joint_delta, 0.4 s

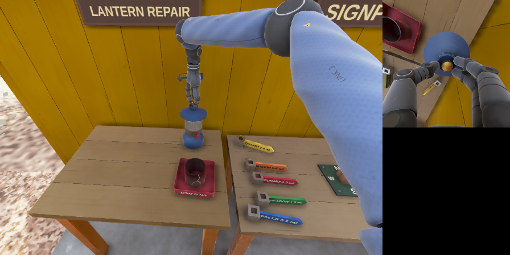R joints 107 -1 -119 53 -77 30 123, 969 62 315, 0 -1 -100, 93 35 0, 30, tips 0 -27 177, 15 26 177, -15 25 177. Torso joints 733. Camera 145 5 800, 77 7 -63, 8 -100 0

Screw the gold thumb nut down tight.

R543485394538603585072503t500499500i500501501m500502501
